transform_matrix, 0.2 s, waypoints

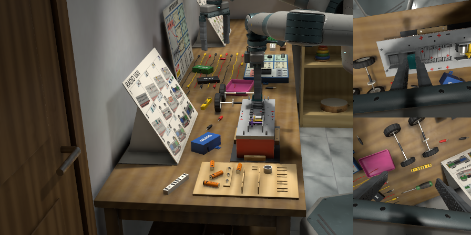R 573 -323 258, 0 0 -100, 82 58 0, 128. L 508 20 140, 0 1 -100, 34 94 0, 19. Base. Camera 1076 1739 760, -14 -92 -36, -98 18 -6
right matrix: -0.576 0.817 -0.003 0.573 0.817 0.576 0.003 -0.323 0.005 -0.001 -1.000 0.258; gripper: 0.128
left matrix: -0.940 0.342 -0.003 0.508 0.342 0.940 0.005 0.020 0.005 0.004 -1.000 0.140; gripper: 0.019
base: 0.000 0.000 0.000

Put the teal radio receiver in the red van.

right matrix: -0.576 0.817 -0.003 0.573 0.817 0.576 0.002 -0.322 0.004 -0.001 -1.000 0.258
left matrix: -0.937 0.350 -0.002 0.507 0.350 0.937 -0.002 0.018 0.001 -0.003 -1.000 0.126; gripper: 0.000
